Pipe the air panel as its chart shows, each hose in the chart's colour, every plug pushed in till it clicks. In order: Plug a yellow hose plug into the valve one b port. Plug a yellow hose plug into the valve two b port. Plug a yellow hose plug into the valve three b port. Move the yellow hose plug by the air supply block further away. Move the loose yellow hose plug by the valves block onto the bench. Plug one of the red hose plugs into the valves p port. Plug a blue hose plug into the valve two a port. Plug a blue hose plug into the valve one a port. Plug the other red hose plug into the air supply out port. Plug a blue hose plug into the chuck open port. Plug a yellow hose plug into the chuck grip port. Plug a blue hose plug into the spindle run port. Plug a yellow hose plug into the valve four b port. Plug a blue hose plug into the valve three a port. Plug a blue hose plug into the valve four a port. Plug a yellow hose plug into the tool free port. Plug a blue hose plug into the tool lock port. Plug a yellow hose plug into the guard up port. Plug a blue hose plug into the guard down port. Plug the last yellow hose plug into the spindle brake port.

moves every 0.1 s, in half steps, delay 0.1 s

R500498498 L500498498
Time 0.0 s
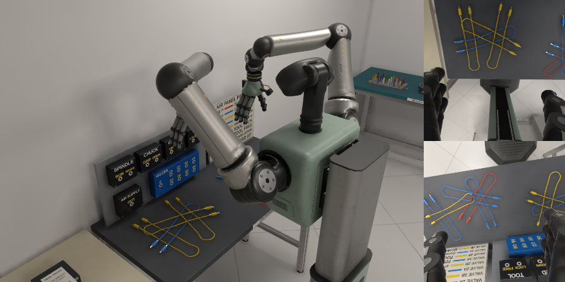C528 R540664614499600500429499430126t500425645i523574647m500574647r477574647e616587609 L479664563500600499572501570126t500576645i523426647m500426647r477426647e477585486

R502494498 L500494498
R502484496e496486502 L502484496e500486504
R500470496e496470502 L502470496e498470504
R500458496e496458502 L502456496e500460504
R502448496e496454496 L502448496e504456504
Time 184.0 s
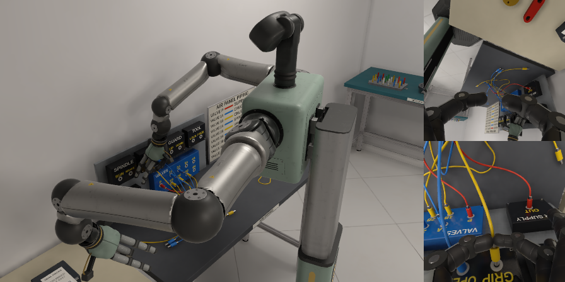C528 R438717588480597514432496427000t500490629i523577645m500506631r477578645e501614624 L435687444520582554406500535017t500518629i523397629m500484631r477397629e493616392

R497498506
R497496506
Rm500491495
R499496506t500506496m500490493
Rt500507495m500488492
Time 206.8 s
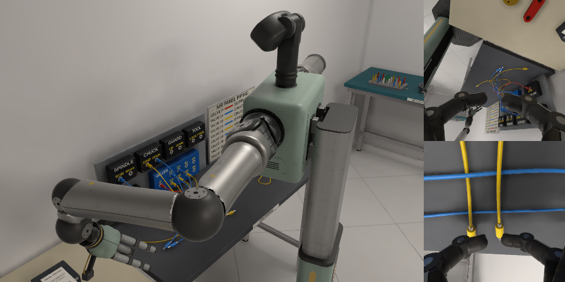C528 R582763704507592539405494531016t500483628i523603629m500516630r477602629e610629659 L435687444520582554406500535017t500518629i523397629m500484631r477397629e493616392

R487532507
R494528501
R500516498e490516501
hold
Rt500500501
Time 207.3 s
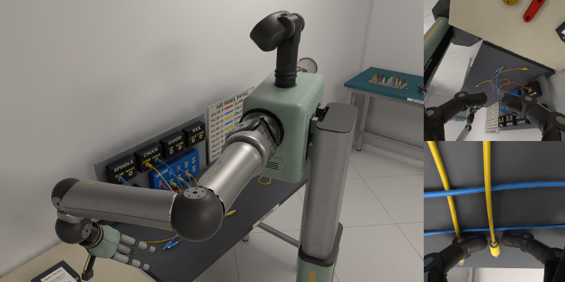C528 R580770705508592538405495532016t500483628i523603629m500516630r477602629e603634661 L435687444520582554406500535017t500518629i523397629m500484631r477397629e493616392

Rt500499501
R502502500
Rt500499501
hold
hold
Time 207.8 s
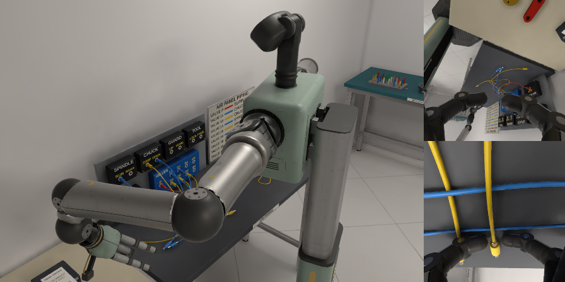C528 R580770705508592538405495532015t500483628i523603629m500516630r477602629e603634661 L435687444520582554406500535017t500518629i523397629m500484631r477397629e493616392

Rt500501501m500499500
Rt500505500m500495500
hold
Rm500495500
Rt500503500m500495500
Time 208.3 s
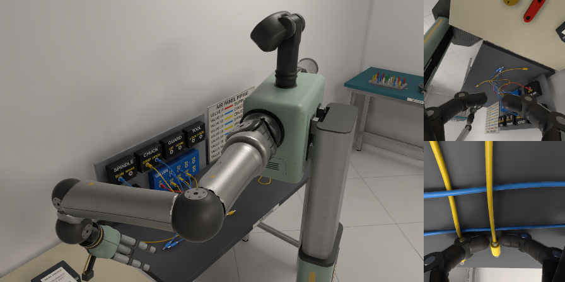C528 R580770705508592538405495532009t500486628i523603629m500512630r477602629e603634661 L435687444520582554406500535017t500518629i523397629m500484631r477397629e493616392

Rt500503500m500495500
Rt500503501m500495500
Rt500504501m500495500
Rt500501499m500497498
Rt500504498i500497502m500493496r500497503
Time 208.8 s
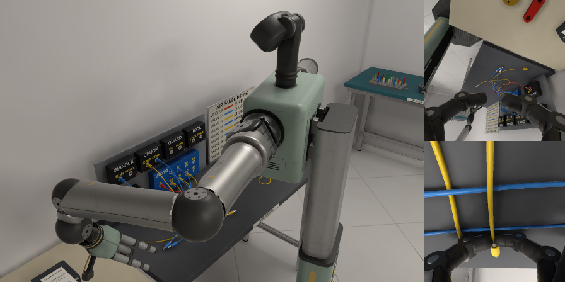C528 R580770705508592538405495532000t500489629i523603629m500507631r477602629e603634661 L435687444520582554406500535017t500518629i523397629m500484631r477397629e493616392

R500500502t500504497i500495504m500491495r500496504
R500488500t500505498i500494505m500491495r500494505
R502474500t500505497i500494505m500491494r500494505
R498450496500498502500i500494505r500494505
R491430491500496502500t500504498i500494505m500492496r500493505
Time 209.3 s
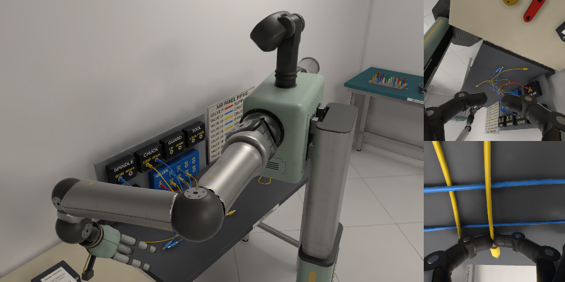C528 R580767705507592538405494532000t500489629i523597634m500506631r477597634e605632660 L435687444520582554406500535017t500518629i523397629m500484631r477397629e493616392

R475418475500488502500i500493505r500493505
R455418458500480502500t500505497i500494504m500491494
R438432444500476502500t500507496m500489493r500495503
R427446435498472504500t500508496i500496502m500488492
R422456428498468504500t500508495i500496502m500487491r500497502
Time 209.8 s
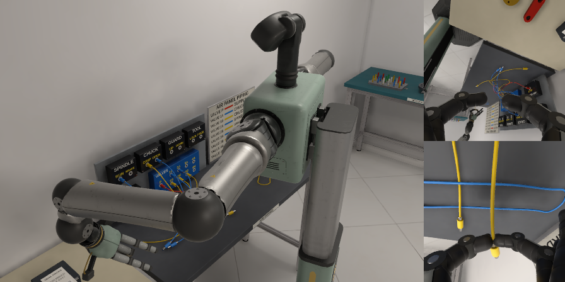C528 R570748696500592538402492519000t500489629i523588640m500506631r477588640e618623655 L435687444520582554406500534017t500518629i523397629m500484631r477397629e493616392

R422462428498468504500t500509494i500496502m500485490r500497502
R424464429498470504500t500508495i500495502m500487491
R424462429496468504500t500505497i500495502m500491495r500499500
R422462428496468502500i500495502m500492496
R422462428496468502500i500496502r500499500
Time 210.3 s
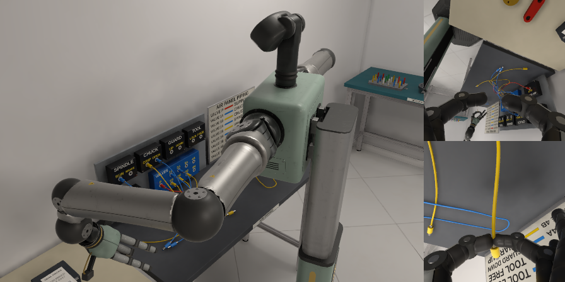C528 R548737677486593534401489490000t500490629i523581644m500506631r477584643e618622655 L435687444520582554406500535017t500518629i523397629m500484631r477397629e493616392

R420462426496468504500r500497501
R424464429496468504500m500491495r500496502
R424464431496468502500t500505497m500492495r500496502
R424462429496468502500r500496501
R424462429496468502500
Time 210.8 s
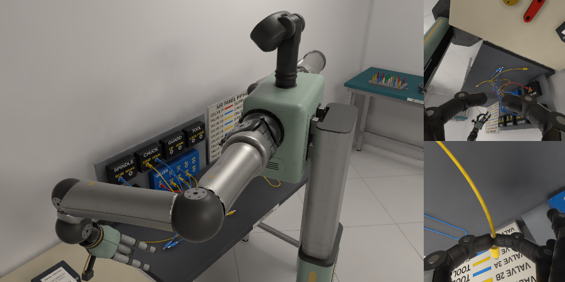C528 R526727657475594525409486461000t500490629i523577645m500506631r477580644e609626660 L435687444520582554406500535017t500518629i523397629m500484631r477397629e493616392

R422462428496468502500e425512525
R422468428496468502500
R420476430496468502500 L502498500
R429510433496470500500
R440546443496474502500
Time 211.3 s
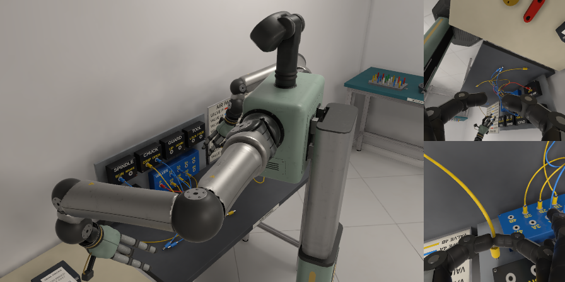C528 R504718638469594513425483436000t500490629i523577645m500506631r477577645e588629665 L435687444520582554406500535017t500518629i523397629m500484631r477397629e493616392

R465580468496486502500
R483600492498494502500t500506497i500501500m500490494
R487610511t500507496m500489493e475540493
R481606522t500508495m500487491
R472584533t500509494m500486490
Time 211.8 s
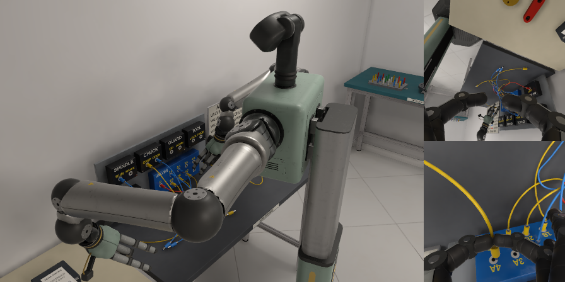C528 R493740630468594506434482427000t500490629i523578645m500506631r477577645e574639665 L435687444520582554406500535017t500518629i523397629m500484631r477397629e493616392

R470564535t500510494m500484489
R474540529
R486524518m500485490
R495508509t500507496i500501499m500489493r500501500
Rt500504497m500492495r500502500
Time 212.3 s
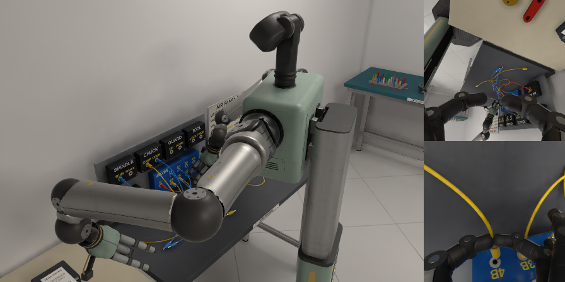C528 R486756637467594506434482427000t500490629i523578645m500505631r477577645e567646663 L434687444520582554406500535017t500518629i523397629m500484631r477397629e493616392

Rt500503498i500504498m500494497r500504498
R502500502i500505497r500505498
R500500502502502500500t500504498i500505497m500493496r500505498
R497502506508506501500t500505497i500502499r500502499
R495504507514508504500i500498501m500492495r500498501
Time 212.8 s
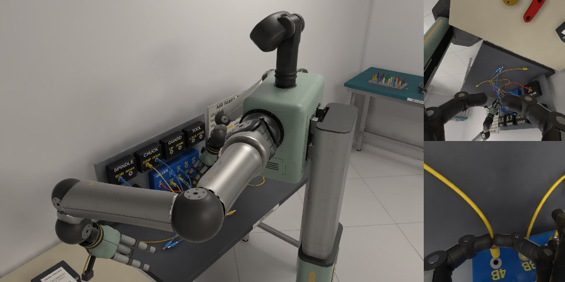C528 R486756638467594507434482427000t500489629i523583643m500506631r477583643e567647663 L435687444520582554406500535017t500518629i523397629m500484631r477397629e493616392

R495502507512506501500i500496502r500496502
R495500505504502500500
R495498507i500497502r500496502
R497500508
R497498506
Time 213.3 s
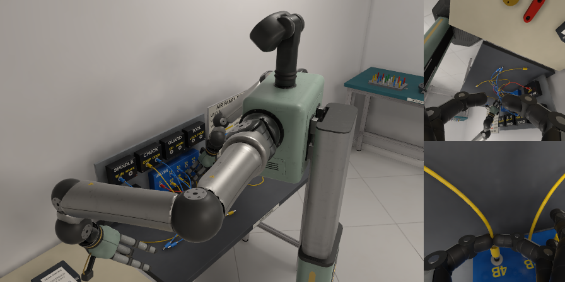C528 R484757640466593515431486429000t500489629i523580644m500505631r477580644e565648662 L435687444520582554406500535017t500518629i523397629m500484631r477397629e493616392

R495498507t500506497i500498500m500491495
Rt500507496i500499500m500490493
Rm500488493
Rt500508495m500487491
Rt500509494m500486490
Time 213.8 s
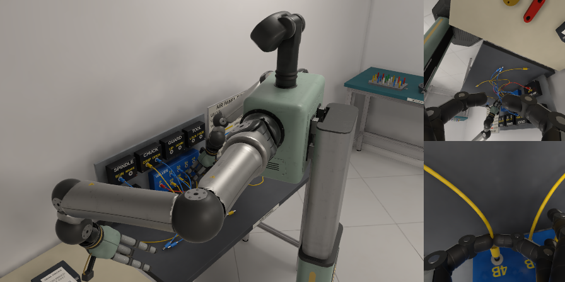C528 R484757640467593514431486429000t500490629i523578645m500505631r477578645e564648662 L435687444520582554406500535017t500518629i523397629m500484631r477397629e493616392

Rt500510494m500484489
R500498502
R504498498
R508498497
R509498495t500508495i500499500m500487491r500499500
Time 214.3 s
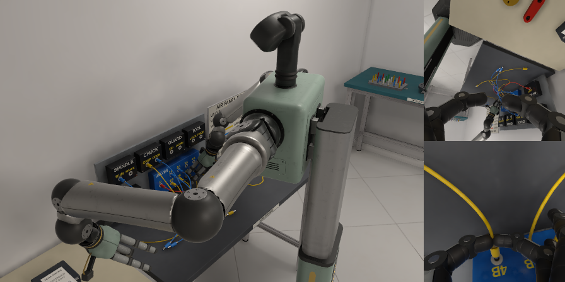C528 R484757640466593515431486429000t500490629i523578645m500505631r477578645e564648662 L435687444520582554406500535017t500518629i523397629m500484631r477397629e493616392

Rt500505497m500491495
Rt500504498i500502499m500494497r500502499
Ri500506498r500505498
Ri500507497r500507497
R502500500i500503498m500493495r500504498
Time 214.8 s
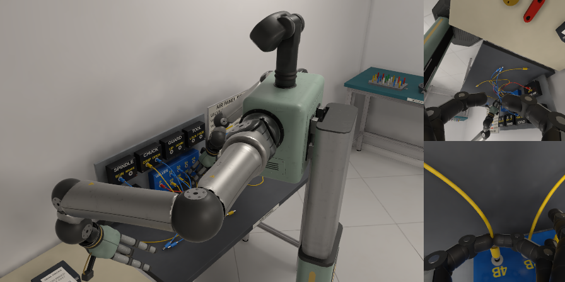C528 R484756639466593515431486429000t500490629i523581644m500506631r477581644e565648662 L435687444520582554406500535017t500518629i523397629m500484631r477397629e493616392

Rt500505497i500499500m500492495r500499500
R504500500i500497502r500497501
Ri500497502r500496502
R504498500
hold
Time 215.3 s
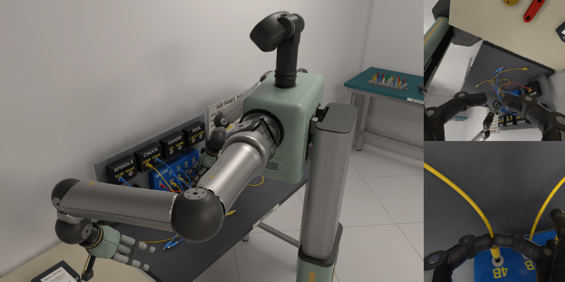C528 R485757639466593515431486429000t500490629i523580644m500506631r477580644e565648662 L435687444520582554406500535017t500518629i523397629m500484631r477397629e493616392

Ri500498501
hold
R502498500500500502500
R502498500502502504500
R502498500504502504500
R498498502
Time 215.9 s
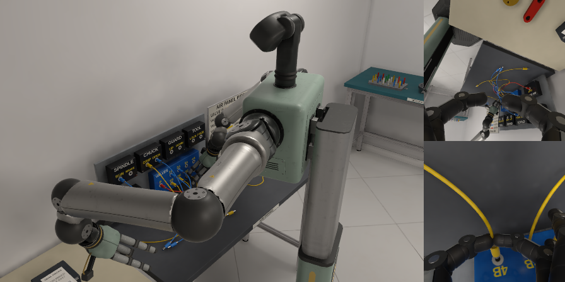C528 R485756639465592516431486429000t500490629i523578645m500506631r477579645e566648662 L435687444520582554406500535017t500518629i523397629m500484631r477397629e493616392

R496498504
R495498505
R495498507
R495498507e490494501
hold
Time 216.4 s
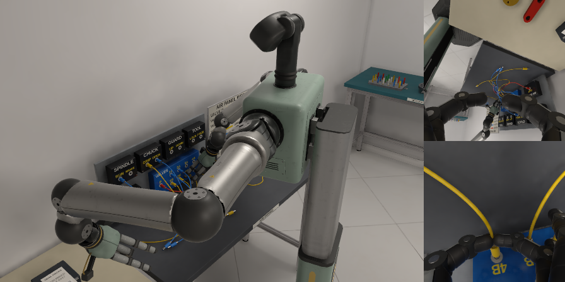C528 R483756640464592516431486429000t500490629i523578645m500506631r477579645e565648662 L435687444520582554406500535017t500518629i523397629m500484631r477397629e493616392

Rt500506497m500490494r500499500
Rt500507496m500489493
Rt500508495m500487491
Rt500509495m500486491
R498498504t500510494m500484489
R495498507
R488498513500500500500
